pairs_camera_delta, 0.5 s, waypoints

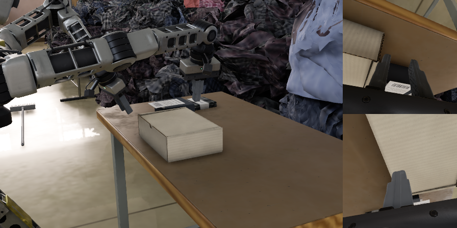R 77 -53 1325, -7 86 51, -92 14 -36, 0. L -152 -19 1441, 40 74 54, -55 -27 79, 30. Base. Camera 483, -4 -96 -29

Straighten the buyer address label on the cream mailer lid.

R: position x=+0 y=+0 z=-1 rotation rx=+0.0 ry=-0.1 rz=-0.1 | L: position x=+27 y=-16 z=+59 rotation rx=+36.7 ry=+36.7 rz=+7.9 | base forward=+0 left=+0 turn_left=+0.0
